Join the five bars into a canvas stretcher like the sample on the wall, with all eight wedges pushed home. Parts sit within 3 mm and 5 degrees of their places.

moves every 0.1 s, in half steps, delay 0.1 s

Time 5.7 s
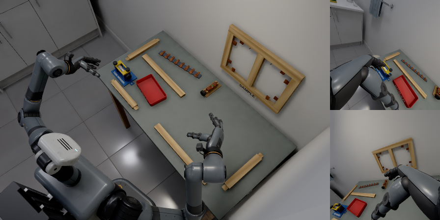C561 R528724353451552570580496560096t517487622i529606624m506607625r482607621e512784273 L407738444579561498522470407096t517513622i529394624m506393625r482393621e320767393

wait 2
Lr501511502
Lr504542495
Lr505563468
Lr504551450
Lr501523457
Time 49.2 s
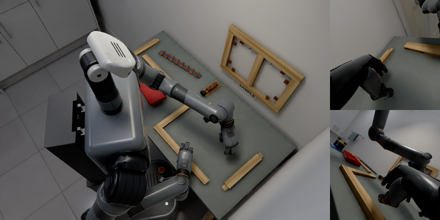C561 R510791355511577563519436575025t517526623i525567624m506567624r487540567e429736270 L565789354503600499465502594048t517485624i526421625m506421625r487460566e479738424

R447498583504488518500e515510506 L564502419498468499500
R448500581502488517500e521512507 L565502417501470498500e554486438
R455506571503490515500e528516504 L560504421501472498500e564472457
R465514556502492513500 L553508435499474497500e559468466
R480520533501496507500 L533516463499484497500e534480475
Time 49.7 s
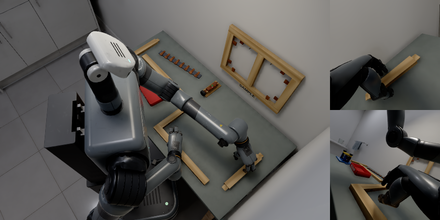C561 R495792377493576565521437575025t517526623i525567624m506567624r487540567e434740272 L582790332502600499441502581048t517485624i527421625m506421625r487460566e494736406

R493522510 L511520488499494497500e511494488
R498514499 L501514498
hold
hold
hold
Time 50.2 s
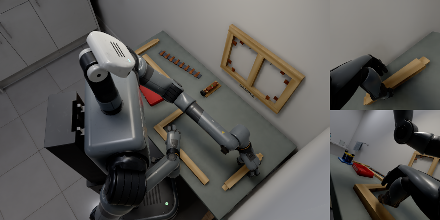C561 R493795379490575565522438575025t517526623i525567624m506567624r487540567e436741274 L585793329503600498437503578048t517485624i527421625m506421625r487460566e499733403

R500500500
hold
hold
L499510497
L500518496499502502500
L498522495
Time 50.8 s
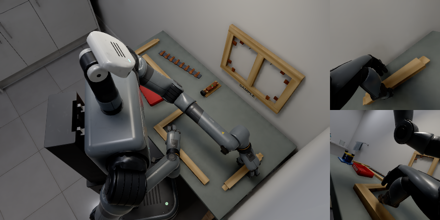C561 R493795379490575565522438575025t517526623i525567624m506567624r487540567e436741274 L585795329503600498437503578048t517485624i527421625m506421625r487460566e498733403

L500522496500502500500
L499524497
L500522500
L500514500
hold
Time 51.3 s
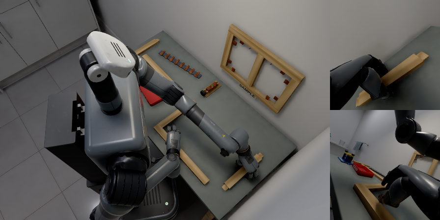C561 R494795379490575565522438575025t517526623i525567624m506567624r487540567e436741274 L585801328502600498438503579048t517485624i527421625m506421625r487460566e499733400

hold
Lt500497500i500503500m500503500
Lt500492500i499508500m500508500
Lt500488500i499512500m500512500
Lt500499500i500502500m500502500
Lt500491498i500503499m500503499r500500499
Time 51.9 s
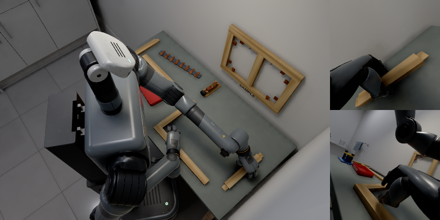C561 R494795379490575565522438575025t517526623i525567624m506567624r487540567e436741274 L585801328502600498438503579034t517478624i526428625m506428625r487460566e499733399

Lt502478493i499509497m500509496r500500497
Lt503466488i499517496m500516494
Lt504467488i499517495m500517494r500500497
Lt504467488i498519495m500518494r500500497
Lr500500497
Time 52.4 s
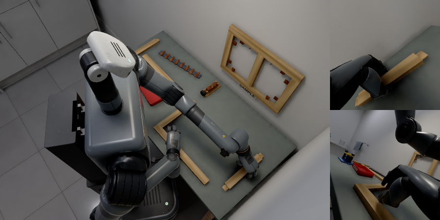C561 R494795379490575565522438575025t517526623i525567624m506567624r487540567e436741274 L585801328502600498438503579029t517475623i526429624m506429624r487460563e499733399

Lm500518493r500500497
Lt504467488i499517495m500517494r500500497
Lt504469489i499516496m500515494
L500494500t504471490i499515496m500514495r500499498
L500468500t504472491i499514496
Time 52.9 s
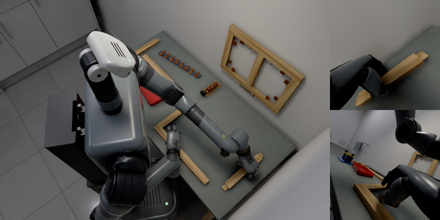C561 R494795379490575565522438575025t517526623i525567624m506567624r487540567e436741274 L585801328502600498438503579029t516475623i526430624m506430624r487460559e499733399

L495444504t504473491m500513495r500499499
L474452527r500499499e484504555
L454476552t503474492i499513497r500499499e465512574
L438494569r500498499
L429502578
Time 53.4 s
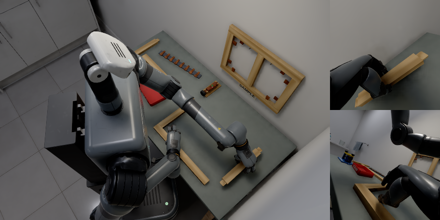C561 R494795379490575565522438575025t517526623i525567624m506567624r487540567e436741274 L580792334503600498438503579029t517475623i526430624m506430624r487458557e495735411

L426504578499500502500
L429504578
L428504579
L428506579
L428504579
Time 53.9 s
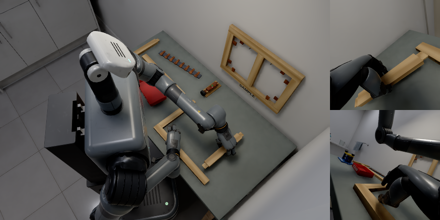C561 R494795379490575565522438575025t517526623i525567624m506567624r487540567e436741274 L561792356503600498438504579029t517475623i526430625m506430624r486457556e475736431

L428504579499498502500
L432504575
L438504569
L460510544
L483518518
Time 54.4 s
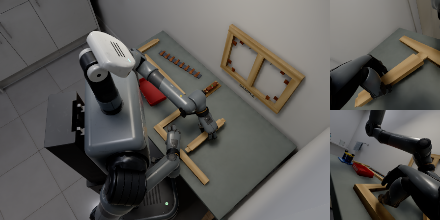C561 R493795379490575565522438575025t517526623i525567624m506567624r487540567e436741274 L542793377503600498437504578029t517475623i526430625m506430624r486457556e454728448

L497514505
hold
hold
hold
hold
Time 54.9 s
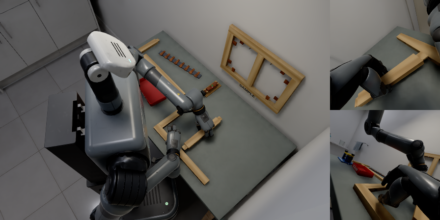C561 R494795379490575565522438575025t517526623i525567624m506567624r487540567e436741274 L540796379503600498437504578029t517475623i526430625m506430624r486457556e452727449

R496510498 L514502512
R494518494 L530506525
R496518495 L536508531
R498514499 L534508530
R500510500 L534506530
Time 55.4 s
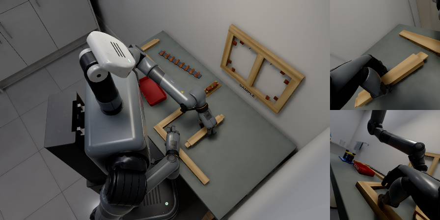C561 R493798379490575565522438575023t517527623i525567624m506567624r487540567e436741274 L545797384503600498437503578029t517475623i526430625m506430624r486457556e456726450

L534506530
Rt499495501 L533506531503498499500
Rt499494501 L533506531
Rt499493501 L534506530500500500500
Rt498492502 L532506529
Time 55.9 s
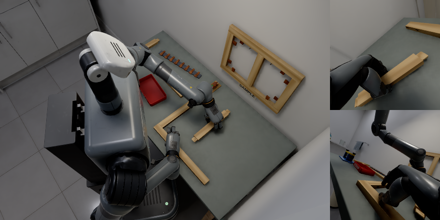C561 R493798378490575565522438575020t518530622i525567624m506567624r487540567e436741274 L554799392503600499437503577029t517475623i526430625m506430624r486457556e463724451

Rt498491502 L524510522
Rt498491502 L516512513
Rt498490502 L508508506
hold
Rt498489502
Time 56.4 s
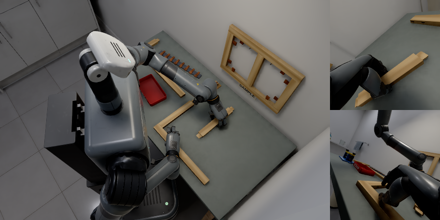C561 R493798378490575565522438575021t518529623i525567624m506567624r487540567e436741274 L560802397503600499437503578029t517475623i526430625m506430624r486457556e468723450

hold
Rt497488501
hold
Rt497487501
Rt497487502
Rt497486502 L498500499
L496500495
L492500494
Rt497485501 L491500491
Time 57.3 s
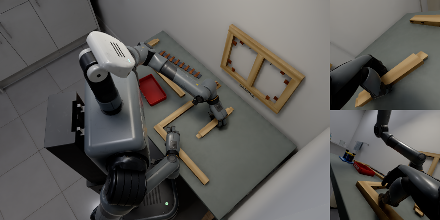C561 R493798379490575565522438575023t517528623i525567624m506567624r487540567e436741274 L559801396503600499437503578029t517475623i526430625m506430624r486457556e467723450

L491500491
L491500491
Rt497485502 L490500493
Rt497484502 L490500490
L491500491
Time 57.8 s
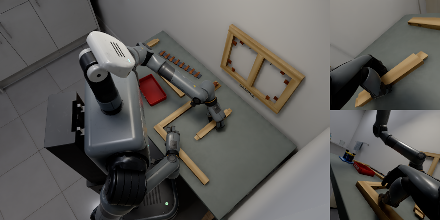C561 R493798379490575565522438575023t517527623i525567624m506567624r487540567e436741274 L556801394503600499437503578029t517475623i526430625m506430624r486457556e465724450

L491500491
Rt497484501 L490502493
Rt497483501 L490502493
L490500490
R499510497 L490500490
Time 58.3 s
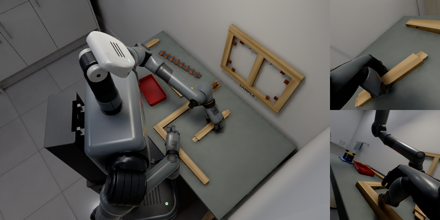C561 R493798379490575565522438575023t517527624i525567624m506567624r487540567e436741274 L554802391503600499437503578029t517476623i526430625m506430624r486457556e463725450

L491500491
Rt497483501 L491500491
L491500491
L491500491
Rt497482501 L490500493
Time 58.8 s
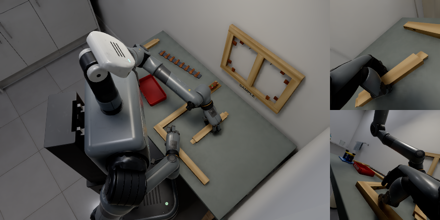C561 R493798379490575565522437575024t517527623i525567624m506567624r487540567e436741274 L551802389503600499437503578029t517476623i526430625m506430624r486457556e461726450

L490500493
L491500491
L491500491
L491500491
L491500491500502500500
